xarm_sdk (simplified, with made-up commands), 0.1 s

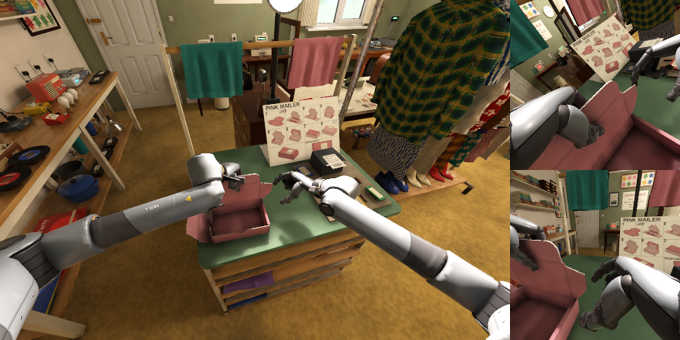R 577 -148 921, 7 65 -76, 98 9 17, 40, tips 17 8 123, 27 85 125, 6 44 75, -13 40 67. L 584 10 957, 3 -16 -99, -96 26 -7, 0, tips 20 -38 122, 24 -54 124, 6 -48 123, -12 -44 119. Base. Head -6 43. Camera 131 -9 1455, 73 -7 -68, -10 -100 0
right.set_servo_cartesian([576.5, -148.0, 921.1, 167.3, -39.2, 103.3])
right.set_gripper_position(357)
right.move_thumb(17.2, 7.8, 123.4)
right.move_index(27.0, 84.9, 125.0)
right.move_middle(5.6, 44.4, 75.4)
right.move_ring(-13.1, 39.9, 66.8)
left.set_servo_cartesian([583.5, 9.6, 956.7, -176.0, -8.4, -105.5])
left.set_gripper_position(0)
left.move_thumb(19.9, -38.1, 122.2)
left.move_index(24.1, -53.6, 123.7)
left.move_middle(5.6, -47.8, 122.8)
left.move_ring(-12.3, -43.9, 118.8)
base.move(0.0, 0.0, 0.0)
head.move(-5.7, 43.0)

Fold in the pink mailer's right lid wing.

right.set_servo_cartesian([586.7, -128.4, 923.2, 167.0, -39.2, 105.5])
right.set_gripper_position(358)
right.move_thumb(17.0, 8.3, 123.5)
right.move_index(27.1, 85.2, 125.0)
right.move_middle(5.6, 44.2, 75.5)
right.move_ring(-13.2, 39.9, 66.9)
left.set_servo_cartesian([583.1, 12.1, 947.4, -176.8, -8.1, -105.5])
left.move_thumb(22.7, -68.5, 106.4)
left.move_index(23.0, -35.3, 114.8)
left.move_middle(5.6, -41.7, 119.6)
left.move_ring(-12.4, -43.7, 118.7)
head.move(-5.5, 43.0)
